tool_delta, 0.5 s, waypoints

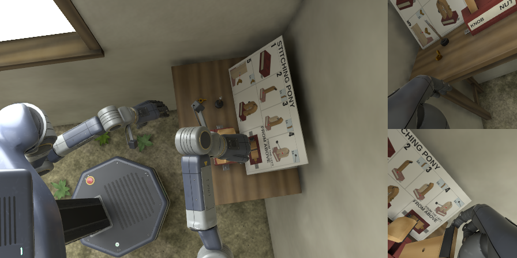R 110 1033 118, 2 98 -18, 98 1 18, 28, tips 12 16 124, 19 74 126, 6 45 63, -10 43 56, -22 41 51. L -161 1335 271, 1 100 1, -90 1 -43, 96, tips 15 12 123, 21 -106 124, 4 -106 125, -13 -107 122, -28 -104 102. Base. Camera 2169, 0 98 18, 100 0 0

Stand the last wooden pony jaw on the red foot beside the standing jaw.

R539507509500499507485t507533491i501467488m500500500r500500500l500500500 L500501500 B500500500
